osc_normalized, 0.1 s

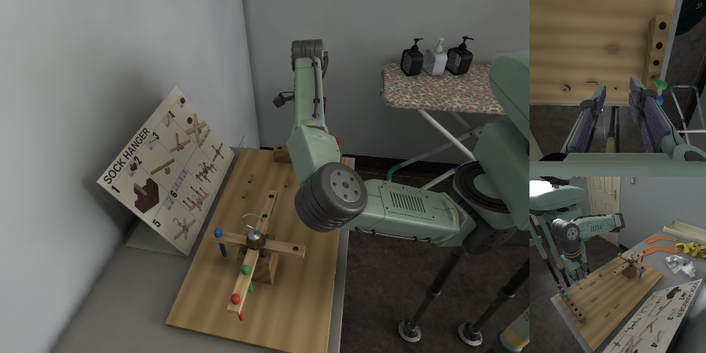R 561 -276 173, 0 1 -100, -20 -98 -1, 36. Base. Camera 600 451 757, 9 -71 -70, -100 -4 -9

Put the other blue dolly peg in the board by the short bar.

[-0.083, -0.106, -0.012, 0.000, 0.000, 0.000, 0.40, 0.000, 0.000, 0.000]
